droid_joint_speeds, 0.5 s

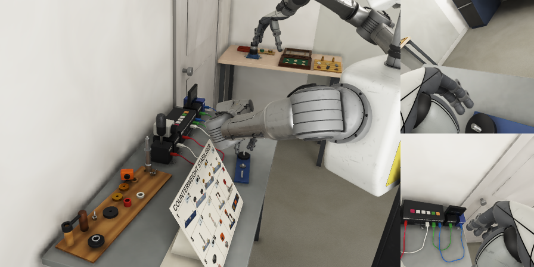R joints 80 59 -44 97 -112 93 -131, 650 -185 1324, 0 0 -100, 100 0 0, 104, tips 9 -10 133, 25 112 135, 7 113 135, -11 113 131. L joints 60 8 -65 57 81 -51 -41, 660 -131 871, 1 1 -100, -3 100 1, 55, tips 13 -13 134, 26 -85 135, 7 -85 135, -11 -46 62. Torso joints 864. Base. Camera -340 879 1703, 70 -53 -48, -59 -80 3

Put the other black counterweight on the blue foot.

[0.00, 0.00, 0.00, 0.00, 0.00, 0.00, 0.00, 0.00, 0.000, 0.000, 0.000, 0.000, 0.000, 0.000, 0.000, 0.000, 0.000, 0.000, 0.000, 0.000, -0.02, 0.44, 0.07, 0.68, -0.22, -0.12, 0.61, 0.31, -0.001, 0.007, 0.000, -0.002, -0.010, 0.000, 0.000, -0.010, 0.000, 0.000, 0.002, 0.011, 0.000, 0.000, 0.000, 0.000]
